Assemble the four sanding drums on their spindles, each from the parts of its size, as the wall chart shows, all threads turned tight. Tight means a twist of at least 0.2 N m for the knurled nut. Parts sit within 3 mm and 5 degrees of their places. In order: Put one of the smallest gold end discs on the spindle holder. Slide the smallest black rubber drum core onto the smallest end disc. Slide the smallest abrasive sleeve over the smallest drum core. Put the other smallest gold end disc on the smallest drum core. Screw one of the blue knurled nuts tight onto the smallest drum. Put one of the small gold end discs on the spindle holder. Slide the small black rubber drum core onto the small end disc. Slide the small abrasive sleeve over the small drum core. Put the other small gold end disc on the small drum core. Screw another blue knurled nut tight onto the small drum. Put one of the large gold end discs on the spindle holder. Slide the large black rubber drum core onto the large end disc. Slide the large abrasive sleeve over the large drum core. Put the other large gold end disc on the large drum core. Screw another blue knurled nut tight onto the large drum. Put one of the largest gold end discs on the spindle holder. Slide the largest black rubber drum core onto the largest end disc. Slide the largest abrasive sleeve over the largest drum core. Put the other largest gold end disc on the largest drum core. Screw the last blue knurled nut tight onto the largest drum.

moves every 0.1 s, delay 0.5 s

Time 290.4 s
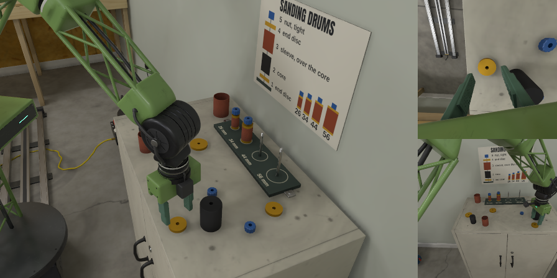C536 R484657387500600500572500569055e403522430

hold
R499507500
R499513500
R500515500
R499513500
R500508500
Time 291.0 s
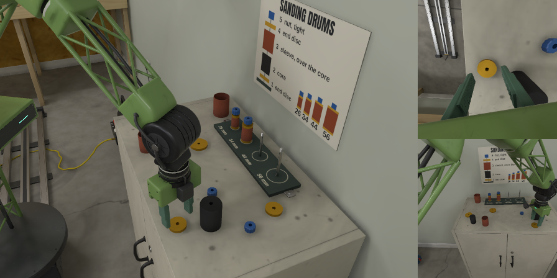C536 R483657387500600500573500569055e403522430

R500504500
hold
R500500500
R501500500500500500479
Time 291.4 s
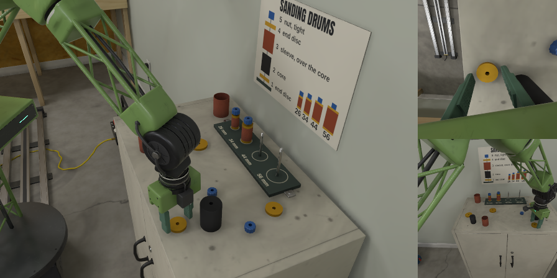C536 R483663388500600500573500569055e405525429

R500500500
hold
hold
hold
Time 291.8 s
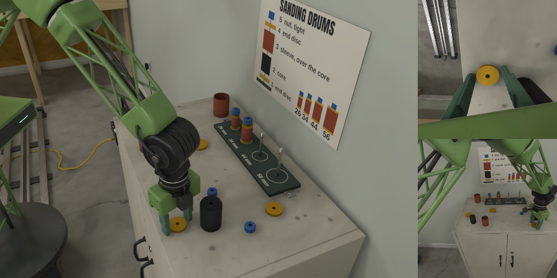C536 R483664388500600500573500569055e406525428

hold
R500489500500498500500
R501476501500496500500
R505461505500491500500
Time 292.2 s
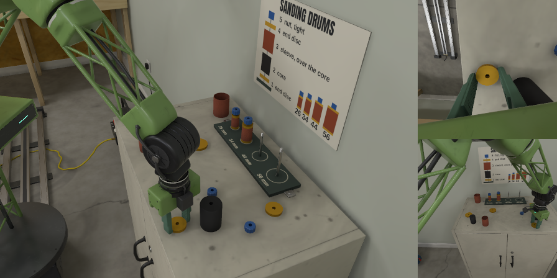C536 R483664388500600500573500569043e406525428

R510455511500486500500
R516457519500484500500
R521463525500483500500
R526474529500482501500
R528483531500481500500
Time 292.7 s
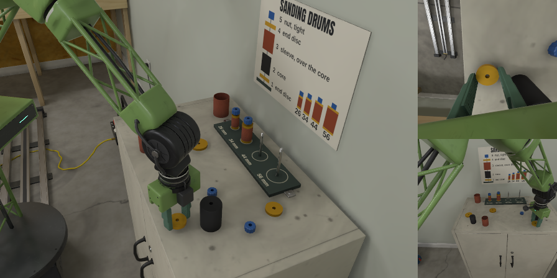C536 R483657388500600500569500572043e402521431

R530491533500481500500
R529495533500482500500
R529498532500482500500
R529499532500482500500
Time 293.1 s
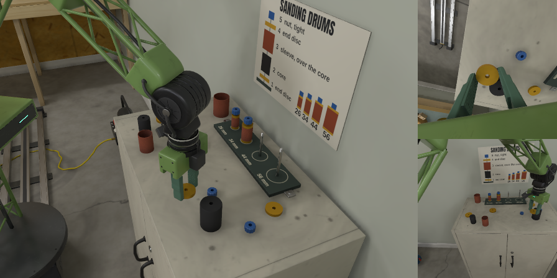C536 R491639397500600500549500587043e402516440

R530498533500482500500
R530498533500482499500
R530499534501481499500
R532499536501481500500
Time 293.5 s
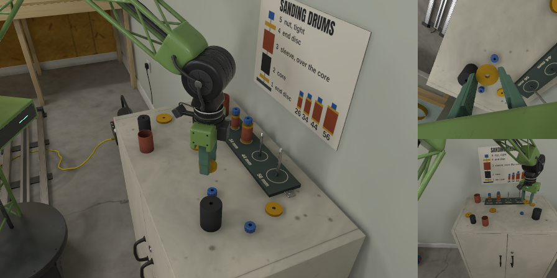C536 R504635412500600500522500598043e408519448

R534499538500482500500
R534500539500483500500
R533502536500486500500
R529505532500489499500
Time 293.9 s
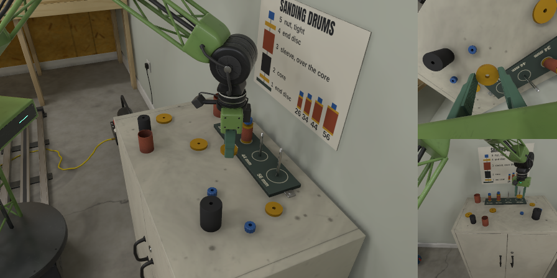C536 R517634427500600500493500600043e416525456

R520509522500493499500
R510511512
R504509504
R501504501
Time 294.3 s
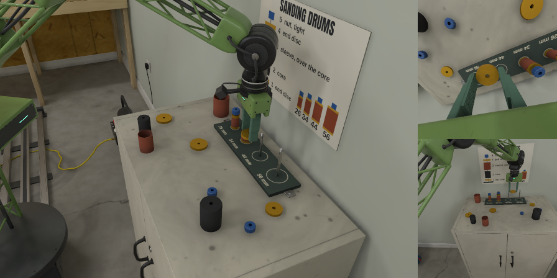C536 R531634444499600500466500594043e426534465

hold
hold
hold
hold
